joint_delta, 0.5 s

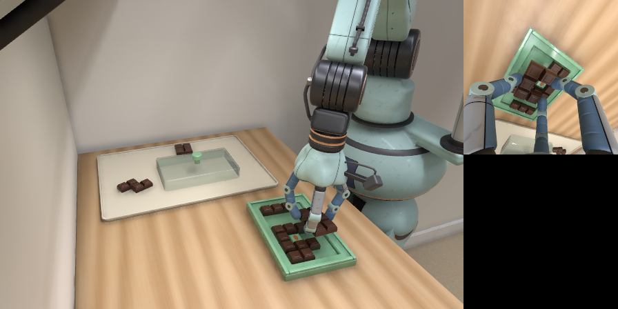R joints -37 26 120 -10 26 46, 345 257 71, 7 2 -100, 100 0 7, 47, tips 0 -42 147, 21 15 147, -21 15 147. Torso joints 310. Base. Camera 670 684 484, -32 -82 -48, -94 35 2

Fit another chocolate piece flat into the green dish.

R488536487498491553485t500514497i498491498m502491498 B500500500
